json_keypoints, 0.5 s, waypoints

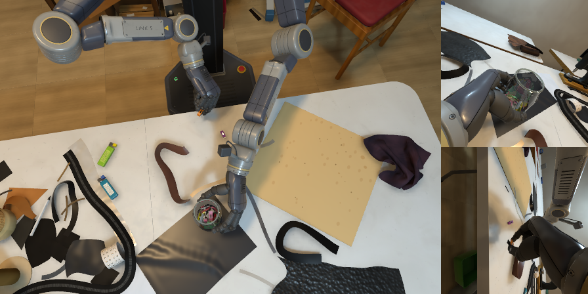R 427 -71 795, 40 -37 -84, 69 73 1, 0, tips 15 37 123, 16 59 125, 7 45 64, -10 43 57, -22 42 51. L 750 -93 812, 29 -78 -55, -94 -35 0, 68, tips 15 -4 124, 21 -87 125, 4 -87 125, -12 -84 122, -27 -83 109. Camera 854 -71 1586, -35 5 -94, 16 99 -1
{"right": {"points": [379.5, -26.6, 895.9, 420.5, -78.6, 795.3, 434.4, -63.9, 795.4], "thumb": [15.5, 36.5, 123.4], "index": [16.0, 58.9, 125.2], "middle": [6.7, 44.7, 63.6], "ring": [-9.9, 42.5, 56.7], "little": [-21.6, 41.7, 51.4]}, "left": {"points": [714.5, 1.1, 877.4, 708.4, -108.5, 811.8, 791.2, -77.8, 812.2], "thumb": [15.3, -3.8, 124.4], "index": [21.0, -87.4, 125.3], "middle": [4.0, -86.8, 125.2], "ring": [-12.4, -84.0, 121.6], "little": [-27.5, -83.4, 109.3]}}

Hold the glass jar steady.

{"right": {"points": [407.6, -78.5, 987.1, 458.4, -123.7, 887.8, 469.6, -107.1, 888.0], "thumb": [15.4, 40.2, 122.9], "index": [16.0, 55.9, 124.2], "middle": [6.7, 44.1, 67.5], "ring": [-9.9, 41.7, 58.9], "little": [-21.3, 40.1, 54.5]}, "left": {"points": [714.3, 0.9, 877.4, 715.1, -106.1, 811.9, 784.0, -80.6, 812.2], "thumb": [16.0, -13.5, 124.5], "index": [20.9, -81.8, 125.4], "middle": [4.0, -83.4, 124.4], "ring": [-12.3, -82.3, 121.5]}}
